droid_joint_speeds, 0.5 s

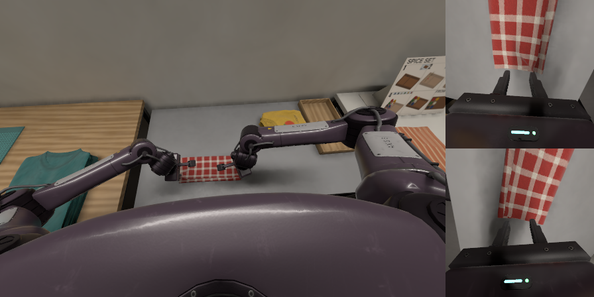R joints 65 36 -103 111 -66 -40 54, 364 -103 826, 20 0 -98, 94 27 19, 40. L joints 32 51 -65 113 -66 -50 36, 380 177 824, 25 0 -97, -97 7 -24, 40. Torso joints 802. Base. Head -6 62. Camera 119 -5 1494, 47 -5 -88, -10 -100 0

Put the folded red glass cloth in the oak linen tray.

[-0.01, -0.10, 0.18, -0.42, -0.10, 0.40, 0.14, 0.64, 0.35, -0.28, -0.07, -0.51, -0.33, 0.38, 0.03, 0.64, 0.001, 0.000, 0.000, 0.000, 0.00, 0.00]
